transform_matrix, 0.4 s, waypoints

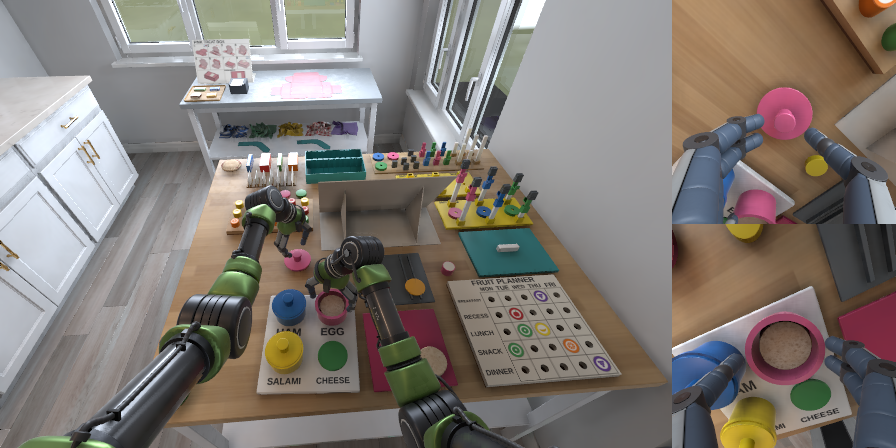R 572 -13 938, -1 0 -100, -33 -94 0, 90, tips 0 -54 145, 12 52 146, -12 53 147. L 764 95 942, 0 0 -100, 64 -77 0, 44, tips 0 31 145, 12 -30 147, -12 -30 147. Base. Camera 117 -4 1691, 70 -3 -71, -5 -100 0
right matrix: 0.944 -0.330 -0.005 0.572 -0.330 -0.944 0.004 -0.013 -0.006 -0.002 -1.000 0.938; gripper: 0.090; thumb: 0.000 -0.054 0.145; index: 0.012 0.052 0.146; middle: -0.012 0.053 0.147
left matrix: 0.768 0.640 -0.001 0.764 0.640 -0.768 0.000 0.095 -0.001 -0.001 -1.000 0.942; gripper: 0.044; thumb: 0.000 0.031 0.145; index: 0.012 -0.030 0.147; middle: -0.012 -0.030 0.147
base: 0.000 0.000 0.000

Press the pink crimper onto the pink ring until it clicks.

right matrix: 0.941 -0.338 -0.006 0.569 -0.338 -0.941 0.004 -0.017 -0.007 -0.002 -1.000 0.947; gripper: 0.089; middle: -0.012 0.053 0.146
left matrix: 0.768 0.640 -0.001 0.764 0.640 -0.768 0.000 0.095 0.000 -0.001 -1.000 0.931; thumb: 0.000 0.031 0.146
